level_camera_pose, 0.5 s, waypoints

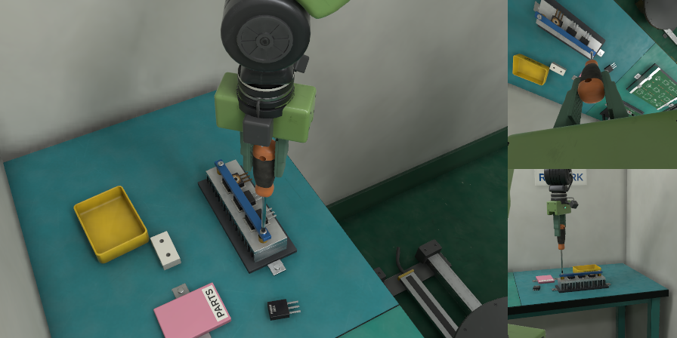R 9 547 464, 0 100 0, 97 0 -25, 31. Base. Camera 769, -1 76 65, 100 1 0
R502637366500600500597500475031 B500500500

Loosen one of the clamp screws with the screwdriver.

R503637366500600500593500536000
